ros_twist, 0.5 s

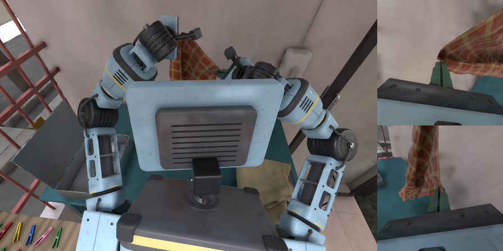R 567 -17 1205, 77 48 -43, 64 -50 58, 2. L 602 147 1311, 95 0 -30, -30 0 -95, 2. Base. Camera -32 17 1569, 67 8 -74, 14 -99 2

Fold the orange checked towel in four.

right_twist: {linear: {x: 0.013, y: -0.015, z: 0.091}, angular: {x: -0.44, y: -0.30, z: -0.14}}
right_gripper: {position: 0.000}
left_twist: {linear: {x: -0.002, y: 0.018, z: 0.032}, angular: {x: 0.01, y: -0.09, z: 0.00}}
left_gripper: {position: 0.000}
cmd_vel: {linear: {x: 0.000, y: 0.000}, angular: {z: 0.000}}
